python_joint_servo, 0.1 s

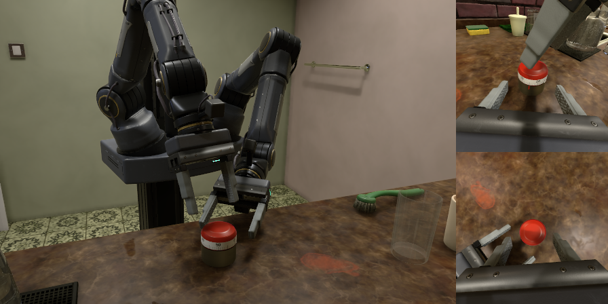R joints -30 43 -45 91 23 30 158, 606 -222 103, 43 2 -90, 4 -100 0, 75. L joints -20 70 4 86 143 32 0, 598 -184 40, 55 -76 -34, -81 -59 0, 87. Torso joints 517. Camera 1060 -507 352, -79 55 -29, 57 82 2
right.servo_j([-0.532, 0.754, -0.783, 1.585, 0.398, 0.521, 2.750])
right.gripper.move(0.075)
left.servo_j([-0.344, 1.219, 0.063, 1.504, 2.488, 0.566, 0.000])
left.gripper.move(0.087)
torso.move(0.517)

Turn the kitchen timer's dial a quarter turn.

right.servo_j([-0.681, 0.664, -0.917, 1.708, 0.415, 0.540, 2.724])
right.gripper.move(0.085)
left.servo_j([-0.325, 1.102, 0.047, 1.684, 2.502, 0.629, -0.031])
